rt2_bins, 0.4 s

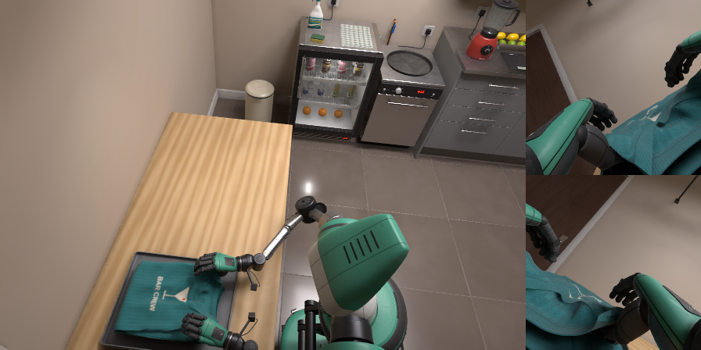R 590 -103 92, 81 24 -53, 52 9 85, 43, tips 15 18 124, 21 76 126, 4 76 125, -12 76 121, -28 78 109. L 586 72 90, 81 -25 -54, -53 9 -84, 43, tips 15 -18 124, 21 -76 125, 4 -76 125, -12 -76 121, -28 -78 109. Base. Camera 365 479 1364, 2 -66 -75, -99 -9 5

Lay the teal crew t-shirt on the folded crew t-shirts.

0 123 127 128 128 128 128 140 128 128 128 128 128 128 128 128 128 128 128 128 128 128 128 123 129 128 128 127 128 141 128 128 128 128 128 128 128 128 128 128 128 128 128 128 128 128 128 128
